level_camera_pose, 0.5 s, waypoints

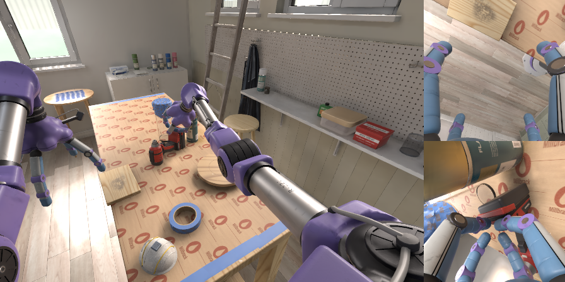R -198 497 905, -47 79 40, -35 25 -90, 26, tips 0 -22 177, 16 -3 175, 0 23 179, -24 0 179. L -451 411 469, 0 100 0, 97 0 23, 195, tips 0 110 179, 110 0 179, 0 -110 179, -110 0 179. Camera 1551, 0 54 84, 100 0 0
R451624476453579540465525410026t500500500i500500500m500500500r500500500 L387603367500600500597500523195t500500500i500500500m500500500r500500500

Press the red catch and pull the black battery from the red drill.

R452632476453579539460520411013t500504498i499504499m500489495r511500495 L387603368500600500597500523195
